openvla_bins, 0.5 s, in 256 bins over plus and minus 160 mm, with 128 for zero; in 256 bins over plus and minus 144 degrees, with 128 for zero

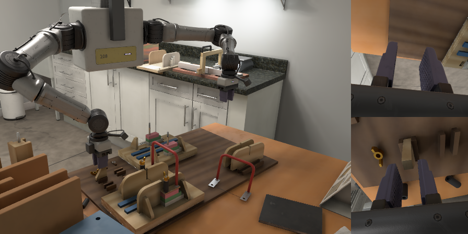R -288 175 1211, -3 94 35, 65 28 -70, 25. L 242 -89 1500, -3 93 36, -75 22 -62, 33. Base. Camera 698, 3 -93 -36

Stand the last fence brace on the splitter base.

127 153 138 128 128 128 67 128 128 128 128 128 128 90 128 128 128
